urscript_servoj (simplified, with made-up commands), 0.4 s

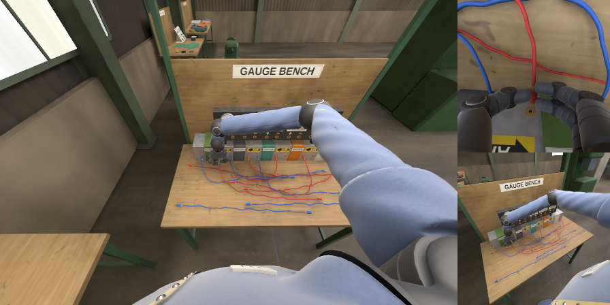R joints 77 23 -104 90 -65 -27 72, 816 -44 52, 27 -3 -96, 11 99 1, 4, tips 0 -15 160, 15 10 160, -15 14 161. Torso joints 917. Base. Camera 140 -16 882, 67 -9 -74, -14 -99 0
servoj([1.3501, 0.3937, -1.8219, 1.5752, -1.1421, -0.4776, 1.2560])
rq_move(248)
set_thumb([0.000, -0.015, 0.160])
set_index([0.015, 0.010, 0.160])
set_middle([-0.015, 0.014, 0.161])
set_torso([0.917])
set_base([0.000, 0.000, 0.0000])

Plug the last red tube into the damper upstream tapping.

servoj([1.3377, 0.3944, -1.8346, 1.6159, -1.1543, -0.4063, 1.2059])
rq_move(255)
set_thumb([0.000, 0.002, 0.149])
set_index([0.015, -0.002, 0.153])
set_middle([-0.015, -0.002, 0.152])
set_base([-0.001, 0.000, -0.0001])
